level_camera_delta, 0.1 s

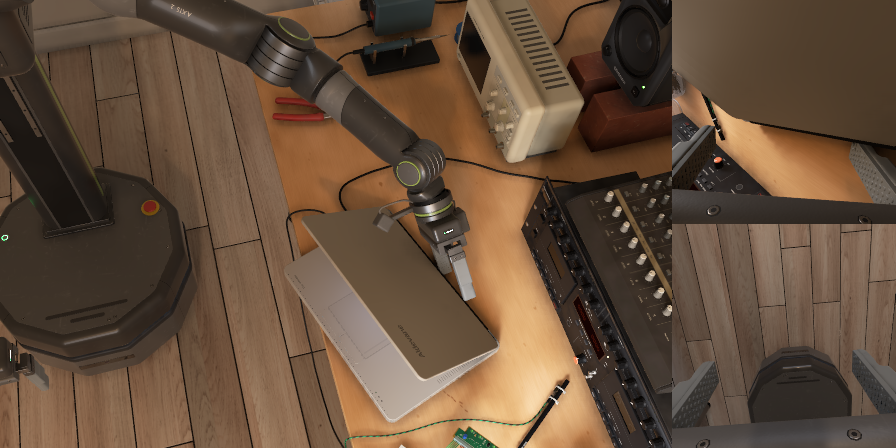R -455 963 294, 0 100 0, -97 0 -25, 110. L 212 1067 521, 34 72 -61, -16 68 72, 110. Camera 1124, 1 86 51, 100 -1 0

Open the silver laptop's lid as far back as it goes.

R501500501500500500500 L484501491499500502500
